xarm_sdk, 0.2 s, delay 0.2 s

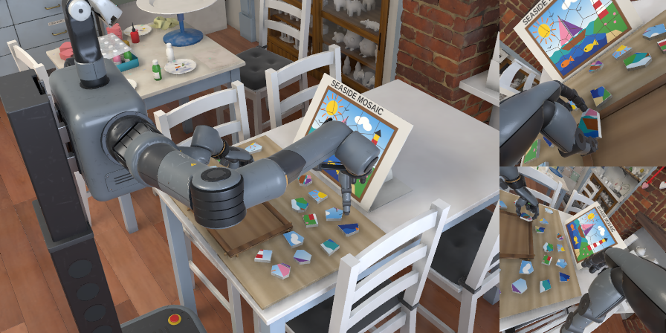R 522 -363 1015, -1 0 -100, 62 78 0, 96, tips 17 -13 122, 29 106 123, 6 107 125, -18 107 121. L 448 89 795, 2 -1 -100, -99 -16 -2, 31, tips 17 -13 124, 26 -76 125, 6 -44 66, -13 -41 59. Base. Camera -150 -1223 1903, 35 73 -59, 88 -47 -6
right.set_servo_cartesian([521.6, -363.2, 1015.3, -180.0, -0.3, 141.7])
right.set_gripper_position(850)
right.move_thumb(17.0, -12.7, 121.9)
right.move_index(29.1, 106.0, 123.5)
right.move_middle(5.6, 107.0, 124.6)
right.move_ring(-18.0, 106.9, 121.1)
left.set_servo_cartesian([448.2, 89.3, 795.1, -178.8, -1.0, -81.0])
left.set_gripper_position(276)
left.move_thumb(17.1, -12.5, 123.9)
left.move_index(26.2, -76.2, 124.6)
left.move_middle(5.6, -44.2, 65.9)
left.move_ring(-13.3, -41.0, 59.1)
base.move(0.0, 0.0, 0.0)

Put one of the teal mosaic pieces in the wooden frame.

right.set_servo_cartesian([521.7, -363.4, 1015.7, -180.0, -0.3, 141.7])
right.move_thumb(16.8, -12.7, 121.9)
right.move_ring(-18.0, 106.8, 121.1)
left.set_servo_cartesian([361.6, 51.4, 790.3, -179.1, -0.7, -55.0])
left.set_gripper_position(143)
left.move_thumb(18.1, -18.6, 123.7)
left.move_index(25.3, -70.9, 123.9)
left.move_middle(5.6, -44.2, 66.7)
left.move_ring(-13.2, -40.5, 59.4)
base.move(-0.1, 0.0, 0.0)
